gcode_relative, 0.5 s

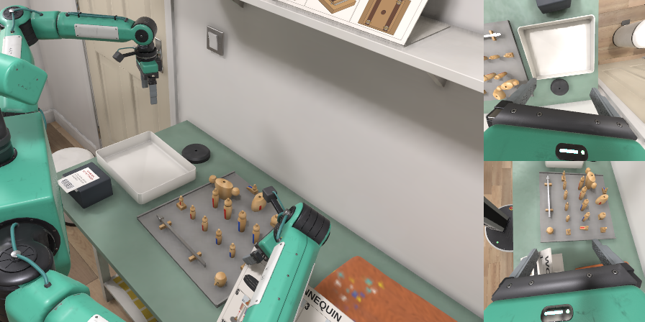R 566 -219 1031, -4 59 -80, 91 35 21, 110. L 470 491 1079, 0 0 -100, 0 100 0, 110. Base. Camera 196 -838 1795, 34 73 -60, 92 -39 5

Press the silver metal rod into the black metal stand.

T1 G91 G1 X19.3 Y-21.1 Z-13.5 A3.7 B5.4 C-6.1 S110.0
